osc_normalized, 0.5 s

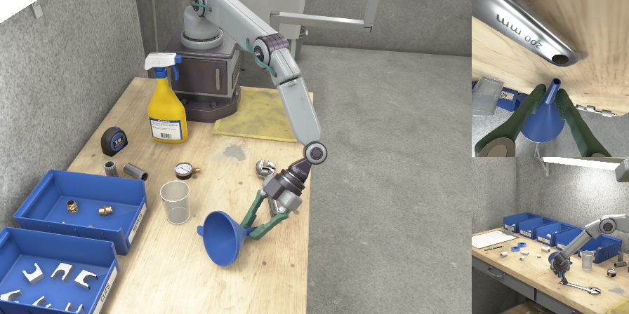R 522 224 26, 54 -54 -65, 71 70 0, 17. Camera 1077 279 714, -75 -12 -65, -16 99 0

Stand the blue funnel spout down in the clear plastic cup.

[-0.006, 0.003, 0.012, -0.007, -0.001, 0.001, 0.31]
